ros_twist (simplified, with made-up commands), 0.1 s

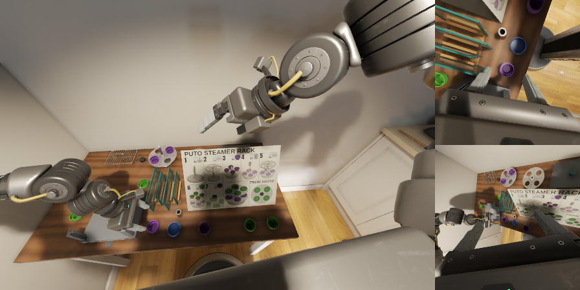R 394 -79 1302, 39 50 -77, 27 -87 -42, 110. L 347 227 954, -1 -30 -96, -100 3 0, 68. Base. Camera 128 -14 1536, 67 -12 -73, -18 -98 0

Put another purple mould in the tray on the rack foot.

right_twist: {linear: {x: 0.000, y: 0.000, z: 0.000}, angular: {x: 0.00, y: 0.00, z: 0.00}}
right_gripper: {position: 0.110}
left_twist: {linear: {x: -0.010, y: -0.001, z: -0.153}, angular: {x: 0.07, y: 0.02, z: -0.14}}
left_gripper: {position: 0.068}
cmd_vel: {linear: {x: 0.000, y: 0.000}, angular: {z: 0.00}}
